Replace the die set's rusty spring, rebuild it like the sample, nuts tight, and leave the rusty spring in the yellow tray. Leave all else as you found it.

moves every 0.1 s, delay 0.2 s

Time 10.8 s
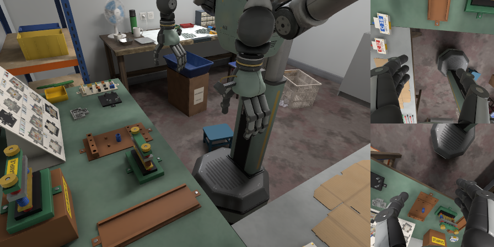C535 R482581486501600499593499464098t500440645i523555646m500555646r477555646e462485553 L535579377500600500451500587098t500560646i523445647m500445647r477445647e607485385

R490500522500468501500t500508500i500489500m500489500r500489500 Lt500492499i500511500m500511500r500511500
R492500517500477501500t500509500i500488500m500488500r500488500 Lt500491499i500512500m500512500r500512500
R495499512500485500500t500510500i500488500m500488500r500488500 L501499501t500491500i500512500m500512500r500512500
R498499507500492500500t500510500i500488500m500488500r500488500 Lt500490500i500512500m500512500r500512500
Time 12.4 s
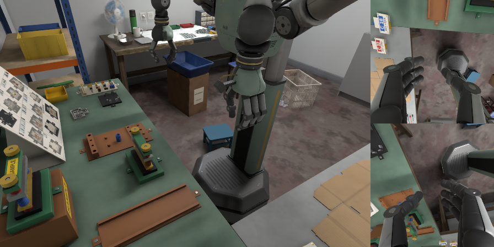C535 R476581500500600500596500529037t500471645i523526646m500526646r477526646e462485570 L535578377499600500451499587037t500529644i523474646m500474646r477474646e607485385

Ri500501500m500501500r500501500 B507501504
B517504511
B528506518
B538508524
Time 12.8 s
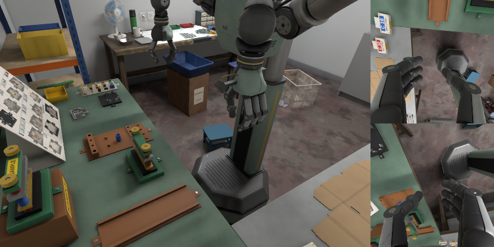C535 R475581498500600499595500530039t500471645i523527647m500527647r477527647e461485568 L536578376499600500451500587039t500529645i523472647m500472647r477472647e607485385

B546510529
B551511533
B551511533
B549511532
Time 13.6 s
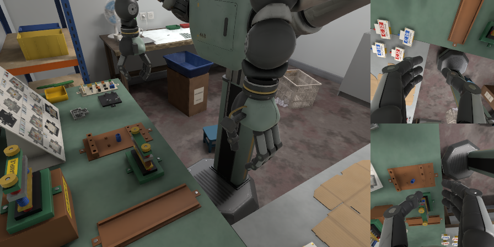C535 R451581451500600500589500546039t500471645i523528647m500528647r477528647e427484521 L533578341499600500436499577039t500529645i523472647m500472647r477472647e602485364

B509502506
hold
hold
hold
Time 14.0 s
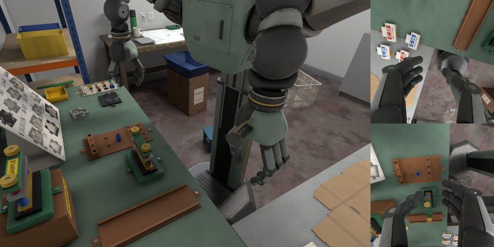C535 R448581441500600500587499549039t500471645i523528647m500528647r477528647e420484507 L533579334499600500434499575039t500529645i523472647m500472647r477472647e602485359

R499501499
hold
hold
hold
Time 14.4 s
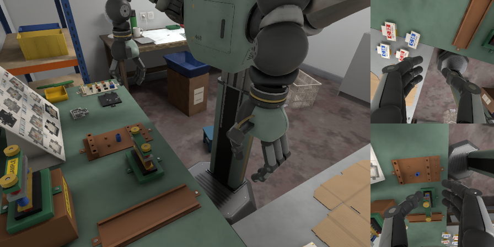C535 R448581442500600500587500549039t500471645i523528647m500528647r477528647e420484508 L533578335499600500434500575039t500529645i523472647m500472647r477472647e602485359

hold
hold
hold
hold
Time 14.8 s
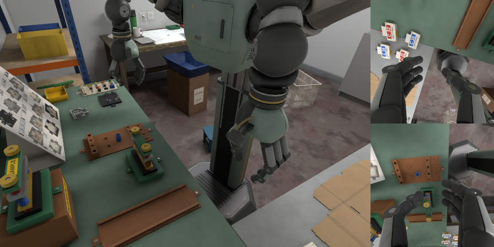C535 R448581442500600500587500549039t500471645i523528647m500528647r477528647e420484507 L533578335499600500434499575039t500529645i523472647m500472647r477472647e602485359

L501499500
L503499500500499501500
L504499500501498502500
L505499500501498502500
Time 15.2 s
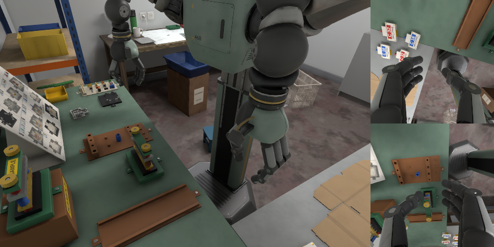C535 R448581442500600500587500549039t500471645i523528647m500528647r477528647e420485507 L533578335499600500433499575039t500529645i523472647m500472647r477472647e602485359

L506499499501498503500e508503502
L507500499501497503500e510503503
L507500499501496504500e512506503
L507501499502496504500e514509502
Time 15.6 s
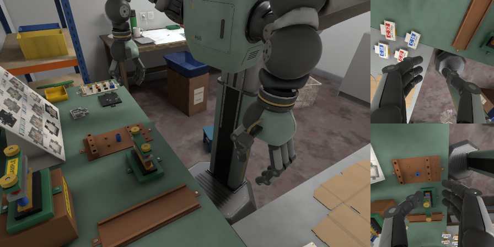C535 R448581442500600500587500549039t500471645i523528647m500528647r477528647e420484507 L536578334495600502431495572039t500529645i523472647m500472647r477472647e606487359

L507501499503496505500e514511502
L507503500503496506500e516513502
L506504502503497506500e517516502
L504505503504497507500e516518501
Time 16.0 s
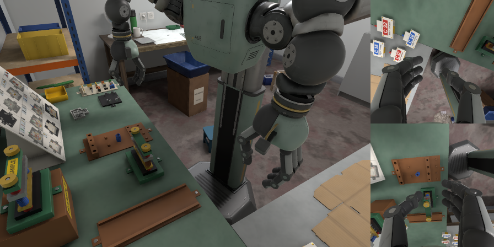C535 R448581442500600500587500549039t500471645i523528647m500528647r477528647e420485507 L538579333488599505427488567039t500529645i523472647m500472647r477472647e612491361

L502506504504497507500e515520501
L500507505505497508500e514522501
L497509507505498508500
L493509508505499509500
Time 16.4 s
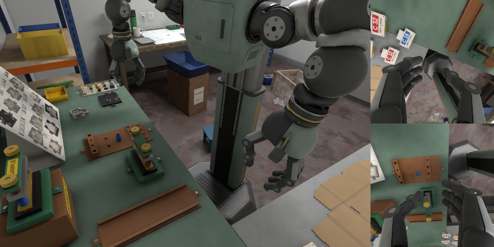C535 R448581442500600500587500549039t500471645i523528647m500528647r477528647e420485507 L540582333477597510426476563039t500529645i523472647m500472647r477472647e620500362

L489510510506500509500e508530496
L485510512507501510500e505532495
L481509514507502510500e501533494
L477508517506503510500e498533494
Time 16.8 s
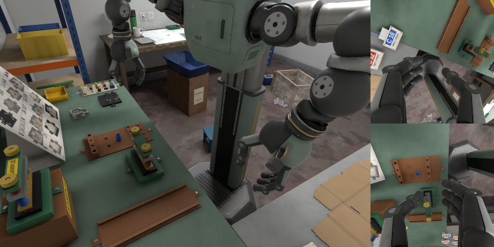C535 R448581442500600500587500549039t500471645i523528647m500528647r477528647e420485508 L535587337464591519430460559039t500529645i523472647m500472647r477472647e626512361

L473507519506504510500e494535491
L469505521506506510500
L465503523505508510500
L463503526505509509500e479532485
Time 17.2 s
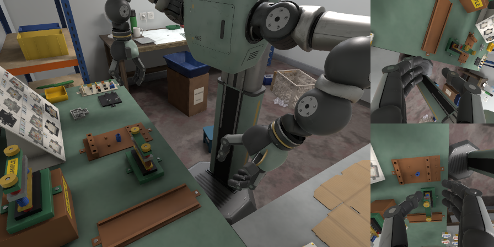C535 R448581442500600500587500549039t500471645i523528647m500528647r477528647e420485508 L524590344452582530440444558039t500529645i523472647m500472647r477472647e626526359

L461499528505510509500e475527485
L459495530503511508500e471521485
L460493533502512507500e467517484
L462491534501513507500e465512484
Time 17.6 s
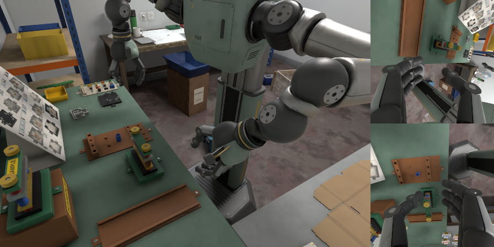C535 R448581442500600500587500549039t500471645i523528647m500528647r477528647e420484507 L507591355447572544457432560039t500529645i523472647m500472647r477472647e617538353

L464491535501514506500e463507485
L466490535499515505500e459502485
L468489536497516504500e456497486
L471489535496515503500e457492488
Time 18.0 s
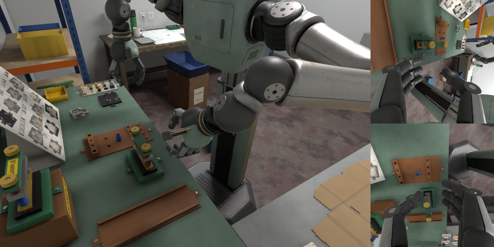C535 R448581442500600500587500549039t500471645i523528647m500528647r477528647e420485507 L491587370451567556477428566039t500529645i523472647m500472647r477472647e602544346

L475490534495515502500e457487490
L480491532494515502500e459483492
L483492530493515501500e460477495
L486494526491514500500e461473497
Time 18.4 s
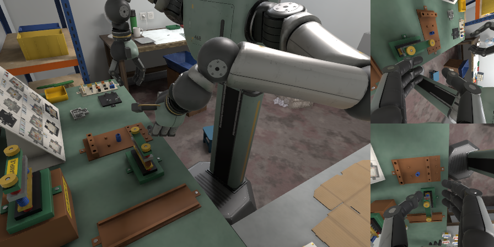C535 R448581442500600500587500549039t500471645i523528647m500528647r477528647e420485507 L479583386462569562497432574039t500529645i523472647m500472647r477472647e584540341

L489495523490513499500e463470499
L492496519489512499500e466469503
L494497515488511498500e468466505
L496498510488510498500e471465508
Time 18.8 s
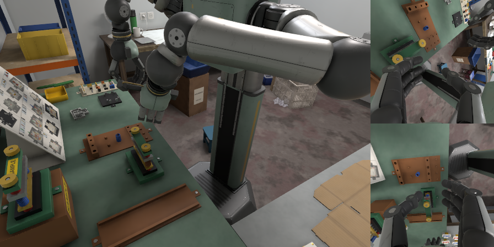C535 R448581442500600500587500549039t500471645i523528647m500528647r477528647e420484507 L473581396475577558513443581039t500529645i523472647m500472647r477472647e567529340

L498499506488509498500e474463511
L499499502488508497500e476465512
L500498498487507497500e479467513
L501498495487506497500e482467515
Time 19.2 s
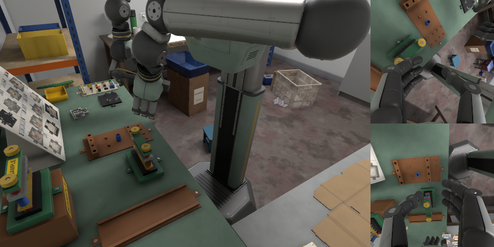C535 R448581442500600500587500549039t500471645i523528647m500528647r477528647e420484507 L471581400486587546524458587039t500529645i523472647m500472647r477472647e555513343

L502498492487505497500e485467516
L502497490488504497500e486470517
L502496489489503498500e489472517
L503495488489503498500e491474517
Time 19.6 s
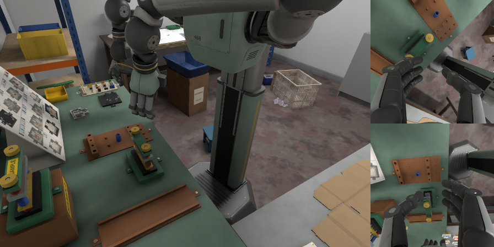C535 R448581442500600500587500549039t500471645i523528647m500528647r477528647e420484507 L472581396493595529531474592039t500529645i523472647m500472647r477472647e547498350

L503494488490503498500e491477516
L503494488491502498500e493480515
L503494488491501498500e494482515
L503495489492500498500e495485513
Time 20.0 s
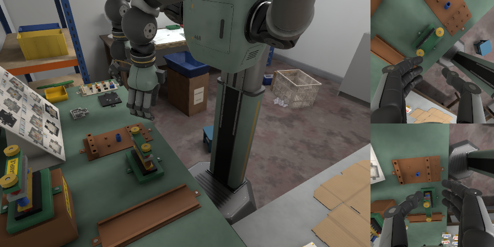C535 R448581442500600500587500549039t500471645i523528647m500528647r477528647e420484507 L472579391497599515534487593039t500529645i523472647m500472647r477472647e544487357

L503495490494500499500e496487511
L503495492495501499500e497489509
L502496494496501499500e497492508
L502497495497500500500
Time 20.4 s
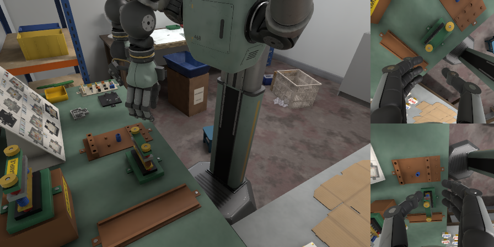C535 R448581442500600500587500549039t500471645i523528647m500528647r477528647e420484507 L473577385499600504534496594039t500529645i523472647m500472647r477472647e543480363

L501498498498500500500
L501498500
hold
hold
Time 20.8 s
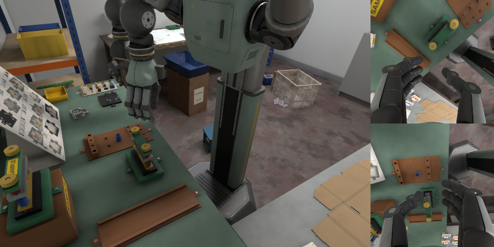C535 R448581442500600500587500549039t500471645i523528647m500528647r477528647e420484507 L473576384500600500535500594039t500529645i523472647m500472647r477472647e542477365

hold
hold
hold
L502500500
L502500499
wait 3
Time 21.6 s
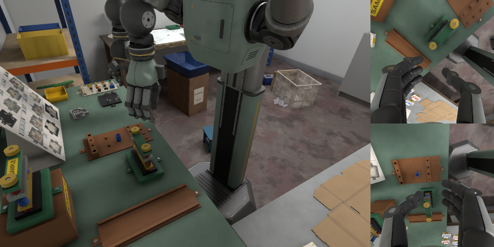C535 R448581442500600500587500549039t500471645i523528647m500528647r477528647e420484508 L474576383500600500535500594039t500529645i523472647m500472647r477472647e542477365

R500505500 L499506502
R498511499 L497514503
R495521497 L494527504
R493529496 L491537506
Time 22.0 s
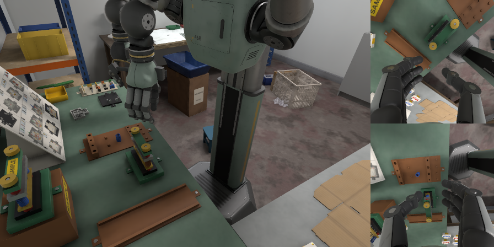C535 R448583442500600500587500549039t500471645i523528647m500528647r477528647e420485507 L473578384500600500535500594039t500529645i523472647m500472647r477472647e542478365

R493530496 L490538506
R494525497 L491532506
R497517498500500501500 L495522504
R499510499 L499512503
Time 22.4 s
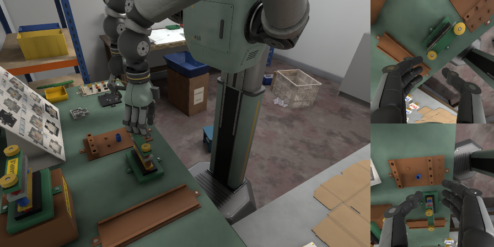C535 R444595440501600500587499549039t500471645i523528647m500528647r477528647e417492503 L469593386501600500535500594039t500529645i523472647m500472647r477472647e533485363

Re500500497 L500505502
R501501501
L501500500
hold
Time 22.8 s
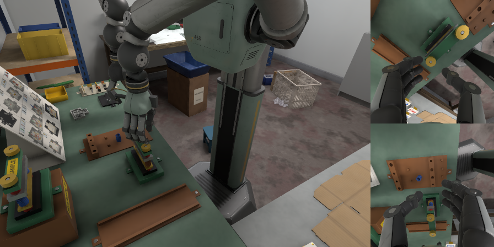C535 R443599440500600500587500549039t500471645i523528647m500528647r477528647e416494500 L468599387500600500535500594039t500529645i523472647m500472647r477472647e529489363

hold
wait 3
R502499500
R502498499
hold
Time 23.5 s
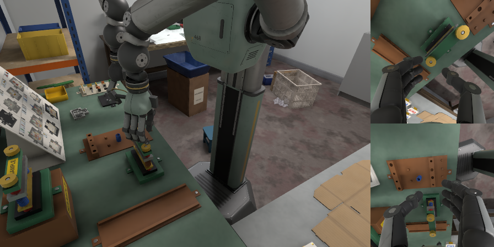C535 R443599440500600500587500549039t500471645i523528647m500528647r477528647e416494500 L468599387500600500535500594039t500529645i523472647m500472647r477472647e529490363

R501499500
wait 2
L501503500499504500500
L501509499499509501500
L501515499499514501500
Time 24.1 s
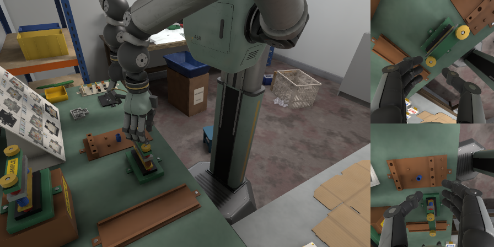C535 R444599439500600500587500549039t500471645i523528647m500528647r477528647e416494500 L468599387500600500535500594039t500529645i523472647m500472647r477472647e529490363

L501519499498517501500
L501519499498513501500e491507502
L501516500499506501500t500499500i500502500m500502500r500502500e493506501
L502511500500502500500t500495500i500505500m500505500r500505500
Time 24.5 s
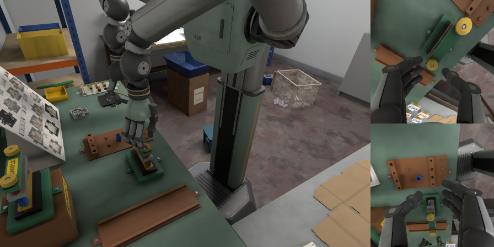C535 R444599439500600500587500549039t500471645i523528647m500528647r477528647e416494500 L468605386499600498552502585039t500529645i523472647m500472647r477472647e527492363

L501507501t500492500i500509500m500509500r500509500
L501503501t500489500i500511500m500511500r500511500
Lt500496499i500502499m500502499r500502499
Lt500484494i500508497m500508497r500508497
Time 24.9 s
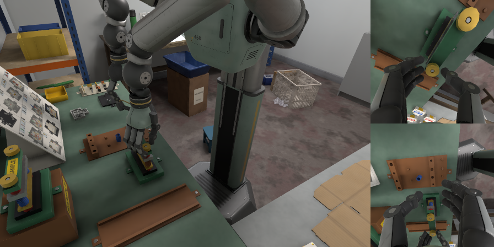C535 R444599439500600500587500549039t500471645i523528647m500528647r477528647e416494500 L468611386499600497557503582032t500526645i523476647m500476647r477476647e525494364

Lt500472485i500514494m500516493r500514494
Lt500464479i500519492m500522491r500519492
L500499499t500467481m500523491
Lt500468482i500509497m500527490r500509497
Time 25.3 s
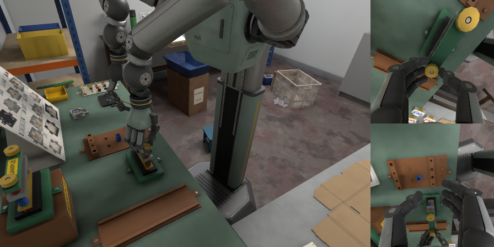C535 R444599439500600500587500549039t500471645i523528647m500528647r477528647e416494500 L468611386499600497557503582022t500519643i523486644m500479646r477486644e525494364

Lt500470483m500530489
Lt500472484i500501501m500530489r500501501
Lt500474486i500499502m500529490r500499502
Lt500476488i500497502m500527491r500497502
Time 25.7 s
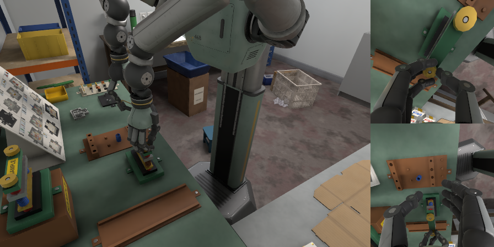C535 R444599440500600500587500549039t500471645i523528647m500528647r477528647e416494500 L468611387499600497557503582021t500515642i523501639m500476647r477501639e525494364

Lt500478490i500496502m500526492r500496502
L499498497500499501500t500476487i500498500m500527490r500498500
L499498497500494501500t500472484i500501499m500528489r500501499
L499499497500486500500t500470483i500504498m500530488r500504498
L499499497499468500500t500468482i500505499r500505499
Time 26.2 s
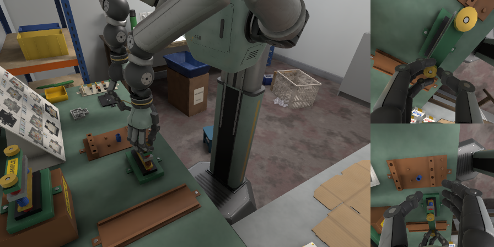C535 R444599440500600500587500549039t500471645i523528647m500528647r477528647e416494500 L468611386498600497556503583021t500516643i523498641m500477647r477498641e525494363

L499499497499450501500m500531488
L499499496499441501500t500470483i500501500r500501500
L500499496500439501500t500472485i500499500m500531488r500499500
L501499496500440501500t500475487i500497501m500530489r500497501
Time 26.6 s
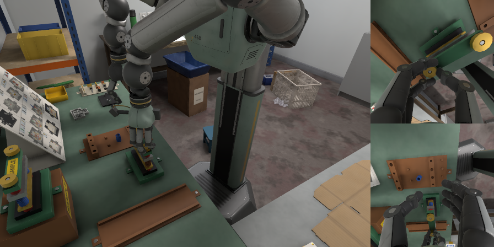C535 R444599440500600500587500549039t500471645i523528647m500528647r477528647e416494500 L468611387500600497504504600021t500515643i523502639m500477647r477502639e524497362

L502499496500440500500t500477488m500529489e500513495
L503499497500439500500t500478489i500497502m500528490r500497502e501512495
L504498498499440500500t500483492i500498501m500521493r500498501
L504498498499440500500t500494498i500501500m500508499r500501500
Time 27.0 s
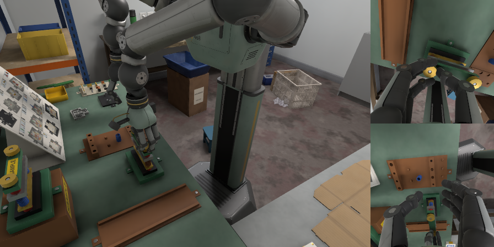C535 R443599439500600500587500549039t500471645i523528647m500528647r477528647e416494500 L467611386503600498425503566021t500515643i523500640m500477647r477500640e524503359

L504499499500440501500t500500499i500501499m500499500r500501499
L505499500500440501500t500500499e505506495
L504498501500440500500i500499499r500499499e503501498
L503498501500440500500t500499499i500498500m500499500r500498500e504506496
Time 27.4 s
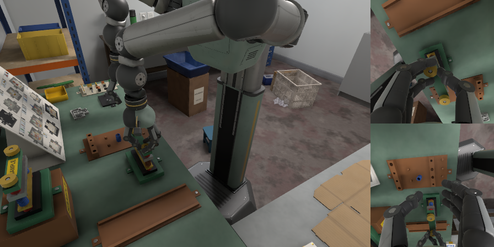C535 R443599439500600500587500549039t500471645i523528647m500528647r477528647e416494500 L467611385503600501402503482025t500518644i523500640m500476648r477500640e526509356

L502499501500440500500t500499499i500496500m500496500r500496500e503504497
L503499500500440500500t500504499i500486503m500494499r500488503e504502497
L503499501499440501500t500502501i500482508m500505499r500485507
L503500501499440501500i500486507e504511495
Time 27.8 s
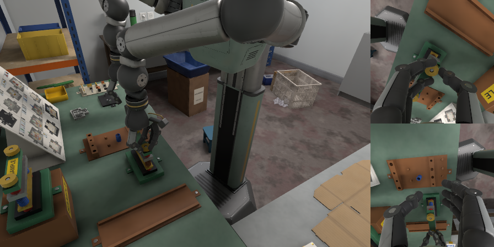C535 R444599439500600500587500549039t500471645i523528647m500528647r477528647e416494500 L467610385502600503452504412030t500521644i523499639m500474648r477498640e528510355

L501499501500441500500t500502501m500506500r500493504e503501498
L500499501500441501500i500499501m500505500
L501499501500441501500t500499500m500501500r500501500e503506497
L502500501500441500500t500487496i500506498m500506498r500506498e500499500
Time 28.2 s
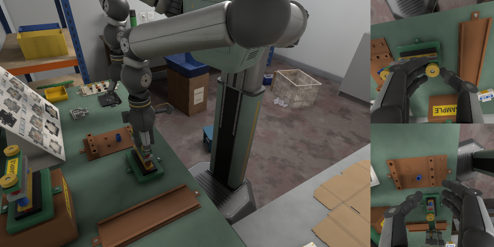C535 R444599439500600500587500549039t500471645i523528647m500528647r477528647e416494500 L468610385499600503539503408028t500524645i523483647m500478647r477484647e530512353

L501499500500441500500t500475490i500512496m500511496r500512496
L501499501499441501500t500467483i500517493m500517493r500517493e498500501
L500499501499440501500t500472486i500512495r500512495e496495503
L498498501500441501500t500478490i500506498m500519494r500506498
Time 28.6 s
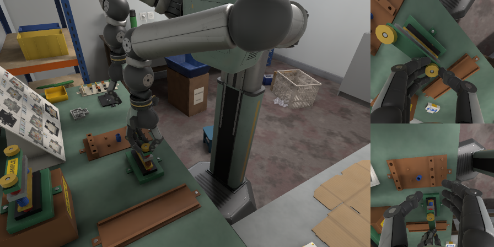C535 R444599439500600500587500549039t500471645i523528647m500528647r477528647e416494500 L468611385497600501596503473022t500519644i523491644m500479647r477491644e531513352

L496498501500444501500t500486495i500500501m500513497r500500501e496505501
L497498500499460501500t500496498i500498501m500505499r500498501e494499504
L497498499499478500500t500501500i500497501m500501500r500497501e495491505
L498498499500496500500i500497500m500499500
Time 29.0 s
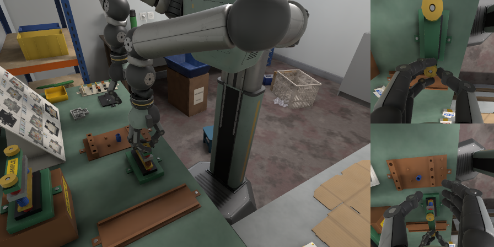C535 R444599439500600500587500549039t500471645i523528647m500528647r477528647e416494500 L469611386497600499585503553022t500517644i523499641m500477647r477499641e530513353

L499498500500511500500t500499499i500497500r500497500
L500499500500532500500t500499499m500498500e501493501
L500499499500550500500t500500499i500496500m500496500r500496500
L500499499501557500500t500505500i500489503m500494500r500488503e502489502
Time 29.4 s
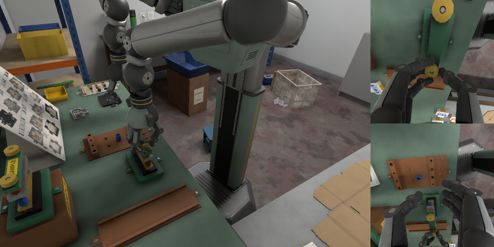C535 R444599439500600500587500549039t500471645i523528647m500528647r477528647e416494500 L468611386497600498586503551027t500521644i523495642m500477647r477497642e529511354

L500499499501558500500t500507500i500484504m500496500r500480504e502493501
L500499500500558500500t500508501i500485504m500498500r500483504
L501499500500559499500t500505500i500489502m500501499
L501499500500560499500t500501500m500502499r500495501
